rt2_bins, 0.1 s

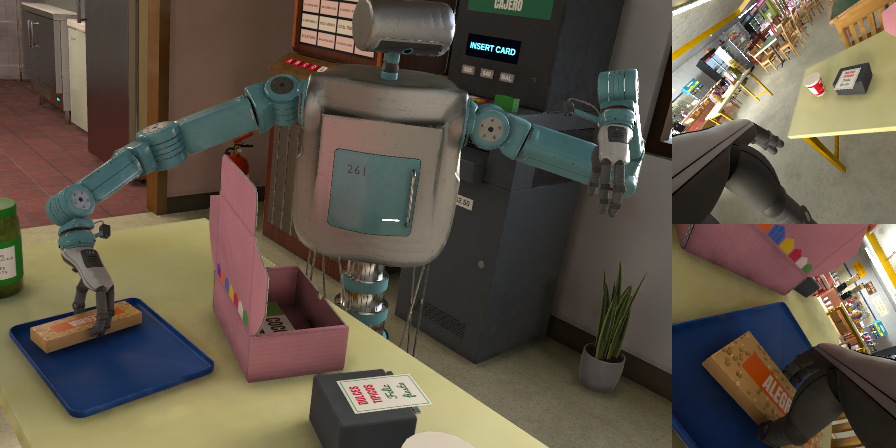R 569 -478 31, 17 -11 -98, 55 83 0, 57, tips 16 10 125, 21 82 126, 4 82 125. L 369 431 346, 0 0 -100, -100 0 0, 96, tips 15 12 123, 21 -106 124, 4 -106 125. Base. Camera 1608 69 667, -94 -9 -34, -14 99 10

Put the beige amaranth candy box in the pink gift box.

0 128 128 138 128 128 128 142 128 128 128 128 128 128 128 128 128 128 128 128 128 128 128 0 128 128 128 128 128 128 128 128 128 128 128 128
